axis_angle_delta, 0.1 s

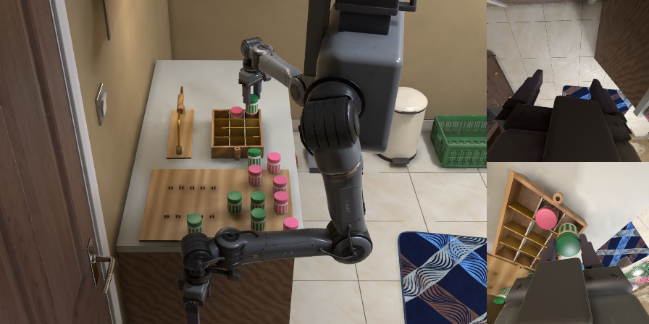R 377 -648 975, 0 1 -100, -52 -85 0, 45. L 310 344 972, 0 0 -100, 0 -100 0, 94. Base. Camera -6 1328 2253, 16 -77 -62, -98 -21 1

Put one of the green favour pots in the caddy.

right position: 0.0 0.0 -2.9; rotation: -0.98 -0.21 -0.01 0.5; gripper: 4.1
left position: 0.0 0.0 0.0
base: 0.0 0.0 0.0
